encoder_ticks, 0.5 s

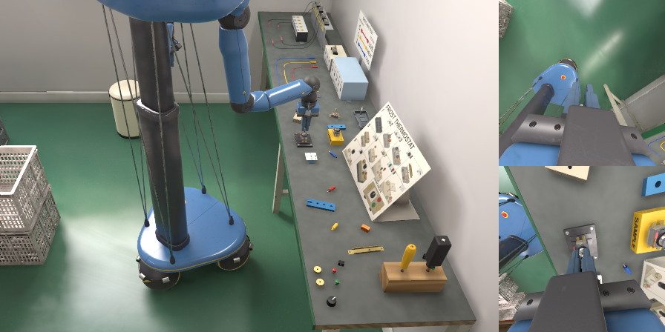R joints 26 0 98 0 -99 -68, 403 -374 73, 0 0 -100, 67 -74 0, 8. L joints 40 -8 118 0 -110 34, 309 407 135, 0 0 -100, 96 -27 0, 13. Torso joints 784. Base. Camera -1024 -1160 1246, 60 46 -66, 63 -77 4
2343,2053,3164,2045,927,1270,8,2503,1959,3391,2048,793,2436,13,784,0,0,2048

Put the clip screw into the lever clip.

2345,2054,3147,2045,943,1268,0,2503,1959,3391,2048,793,2436,13,784,0,0,2048
